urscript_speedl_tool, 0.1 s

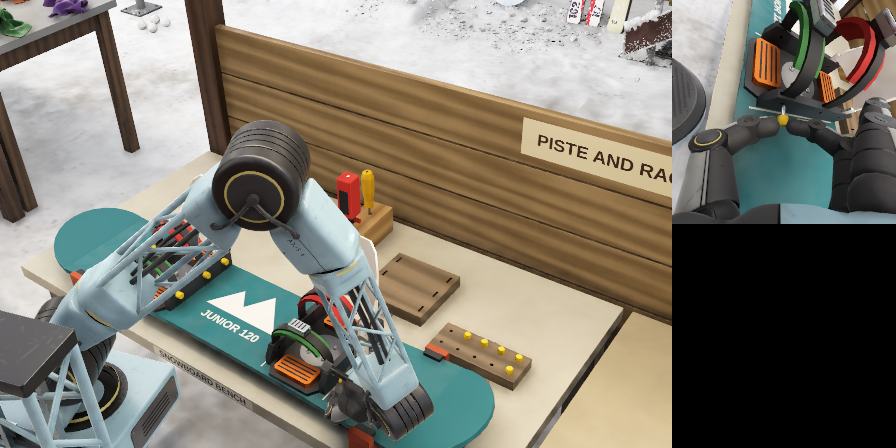R -53 1147 1096, -34 56 76, 57 -52 64, 7, tips 0 -17 158, 30 110 169, 0 13 160, -30 110 169. Base. Camera 1239, -4 58 81, 100 6 0

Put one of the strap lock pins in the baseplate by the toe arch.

speedl(in_tool([0.004, -0.006, 0.016, 0.00, 0.00, 0.00]), a=5)
rq_move(255)
set_thumb([0.000, 0.000, 0.000])
set_index([0.000, 0.000, 0.000])
set_middle([0.000, 0.000, 0.000])
set_ring([0.000, 0.000, 0.000])
set_base([0.000, 0.000, 0.00])
